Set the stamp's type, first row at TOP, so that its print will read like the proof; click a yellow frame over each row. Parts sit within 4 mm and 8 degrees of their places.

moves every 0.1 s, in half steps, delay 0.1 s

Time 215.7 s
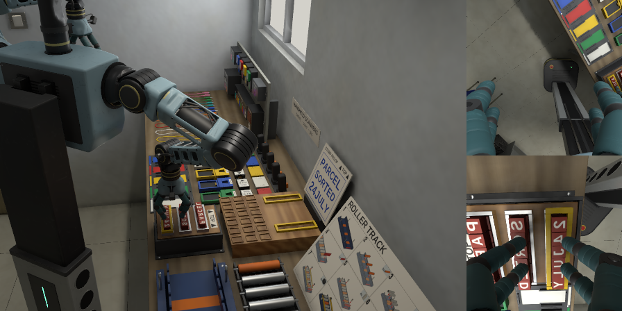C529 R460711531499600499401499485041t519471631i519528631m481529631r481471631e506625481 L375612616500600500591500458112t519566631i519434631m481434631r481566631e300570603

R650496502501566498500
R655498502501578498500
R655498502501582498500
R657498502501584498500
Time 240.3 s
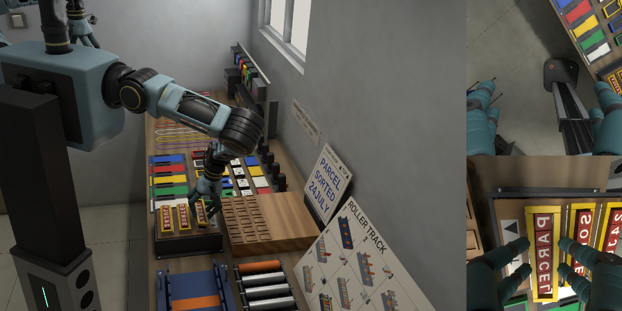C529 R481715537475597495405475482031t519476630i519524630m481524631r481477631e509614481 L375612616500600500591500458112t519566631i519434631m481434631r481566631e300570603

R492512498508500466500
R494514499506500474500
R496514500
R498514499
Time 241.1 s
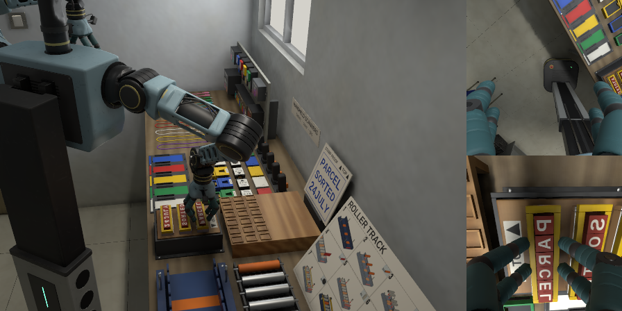C529 R480718537495600499402495482031t519476630i519524630m481524631r481477630e508618481 L375612616500600500591500458112t519566631i519434631m481434631r481566631e300570603

hold
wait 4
R500504500
R500508500
R500512500
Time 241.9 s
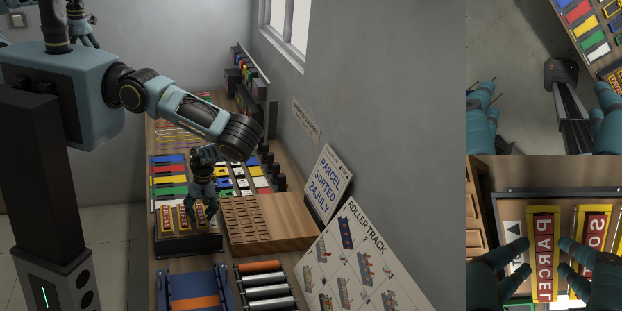C529 R480718537495600499402495482031t519476630i519524631m481524631r481477630e508618481 L375612616500600500591500458112t519566631i519434631m481434631r481566631e300570603

R498516499t500511497i500481493m500481494r500517495
R499518497
R499522497
R499526497t500512496i500480493m500480493r500519493
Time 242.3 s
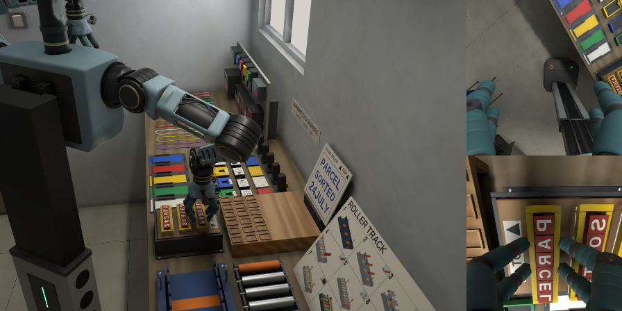C529 R480718537495600499402495482031t519477630i519524630m481524631r481477630e508619481 L374612615500600500591500458112t519566631i519434631m481434631r481566631e300570603

R499528497t500513496i500479493m500478492r500520493
Rt500515495i500476491m500475490r500523491
R498526499t500517495i500473489m500473489r500526490
Rt500518494i500471488m500471488r500528489
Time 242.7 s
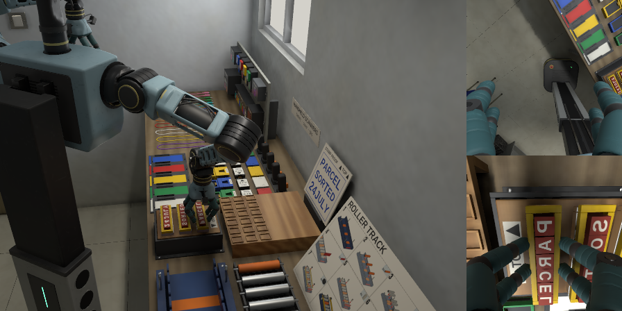C529 R480719537495600499402495481030t519477629i519524630m481524630r481477629e508619481 L374612615500600500591500458112t519566631i519434631m481434631r481566631e300570603

R500500500t500519494i500470487m500469487r500529488
hold
hold
R500504500500500500500
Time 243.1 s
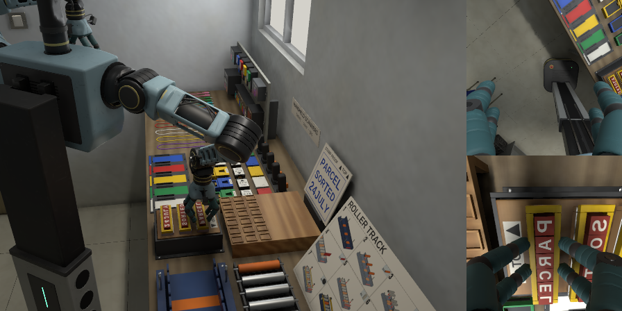C529 R480719537495600499402495481030t519477629i519524630m481524630r481477629e508619481 L375612616500600500591500458112t519566631i519434631m481434631r481566631e300570603

R500504500
hold
R498502499t500517495i500472489m500472489r500526490
R498498499501502503500
R498496499
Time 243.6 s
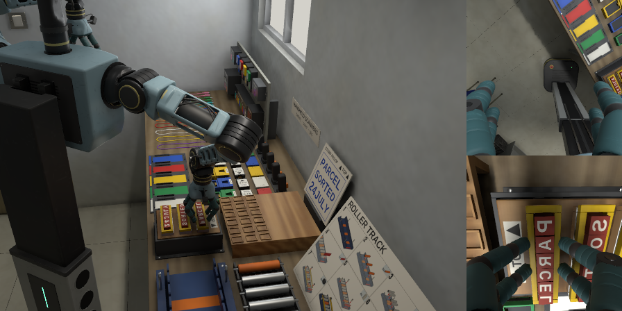C529 R480718537495600499402495481030t519477629i519524630m481524630r481477629e508619481 L375612616500600500591500458112t519566631i519434631m481434631r481566631e300570603

hold
R498496499
hold
R498496499500500500500i500473489
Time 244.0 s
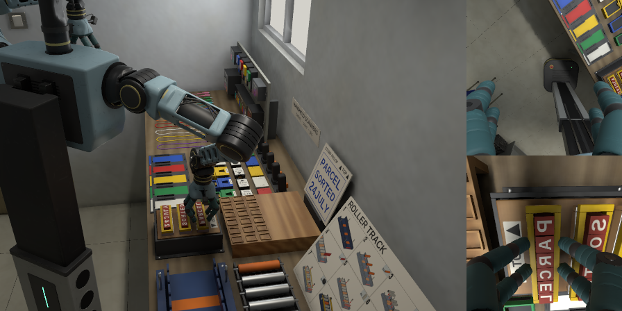C529 R480718537495600499402494482030t519477630i519524630m481524630r481477630e508618481 L375612616500600500591500458112t519566631i519434631m481434631r481566631e300570603

Rt500516495m500472489r500525491
Ri500474490m500473490
Rr500524491
hold
R498498499
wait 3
Rt500509497i500484495m500484495r500515495
Rt500502499i500497499m500497499r500503499
Rt500498500i500502500m500502500r500498500
Rt500497500i500503500m500503500r500497500
hold
hold
R499494497501500498500i500501500m500501500r500499500
R499478497502500492500t500499501i500501500m500501500r500498501
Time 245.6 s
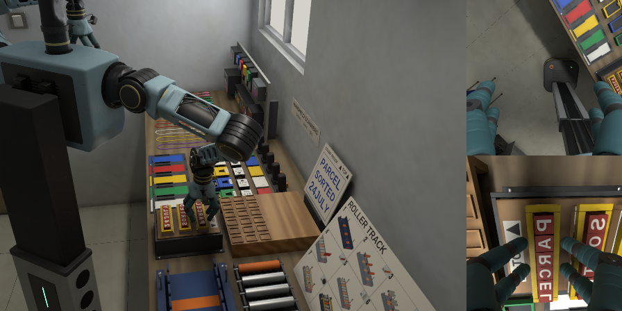C529 R480718537495600499402494482037t519473630i519527631m481528631r481474630e508618481 L375612616500600500591500458112t519566631i519434631m481434631r481566631e300570603

R496458498503500490500t500498501i500502500r500498501
R494438504m500501500r500498501
R489426508496500494500
R484420515485500495500r500499500
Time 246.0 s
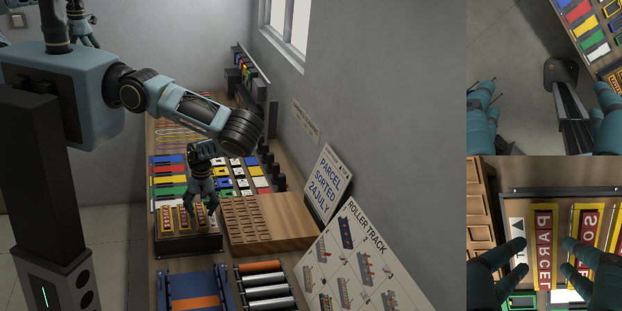C529 R480712537499600500402499482040t519472631i519529631m481528631r481472631e509615481 L375612616500600500591500458112t519566631i519434631m481434631r481566631e300570603

R477420520474500494500
R471422524463500493500
R467424526457498493500
R467426526453498491500
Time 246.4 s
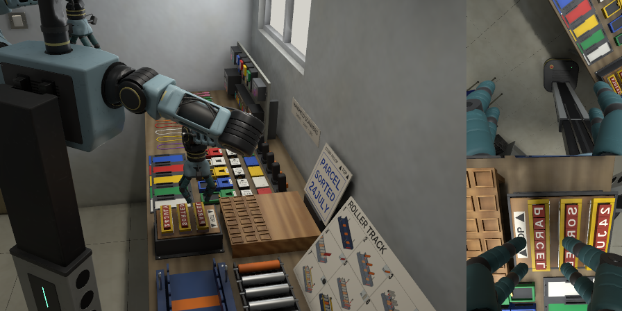C529 R477700540502599488402500483041t519472631i519529631m481529631r481471631e509616483 L375612616500600500591500458112t519566631i519434631m481434631r481566631e300570603

R469430527457498493500
R473442525470498494500
R480456519479498497500e491538556
hold
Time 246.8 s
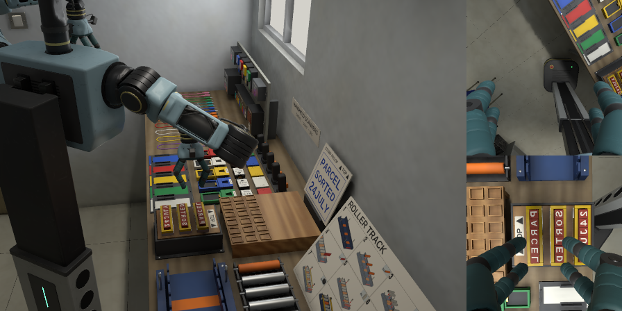C529 R473690544506595468402500482041t519472631i519529631m481529631r481471631e506631493 L375612616500600500591500458112t519566631i519434631m481434631r481566631e300570603

R494486504
hold
R498498499500500500500
L499500497
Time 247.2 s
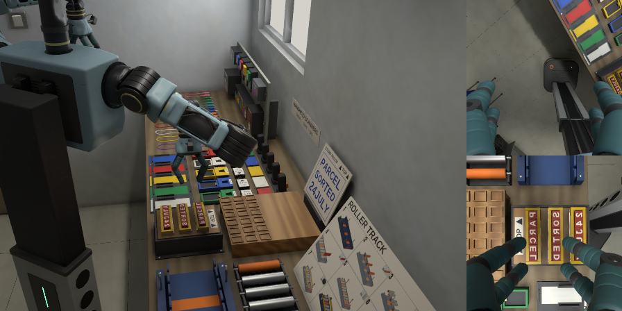C529 R472688544506593465402500482041t519472631i519529631m481529631r481471631e506633497 L375612616500600500591500458112t519566631i519434631m481434631r481566631e300570603

hold
hold
hold
hold
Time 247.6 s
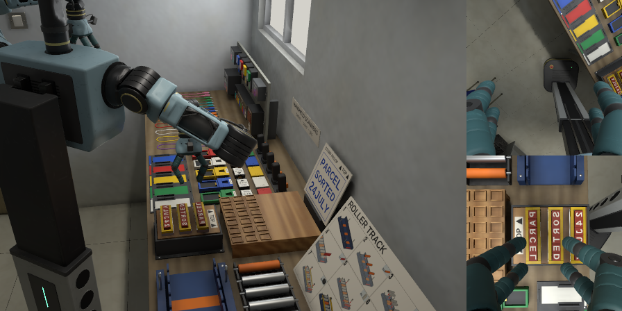C529 R472688545506593465402500482041t519472631i519529631m481529631r481471631e506633498 L375612616500600500591500458112t519566631i519434631m481434631r481566631e300570603

hold
hold
hold
hold
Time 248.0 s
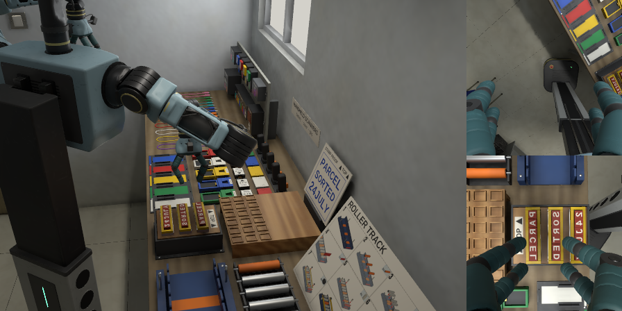C529 R472688545506593465402500482041t519472631i519529631m481529631r481471631e506633498 L375612616500600500591500458112t519566631i519434631m481434631r481566631e300570603

done
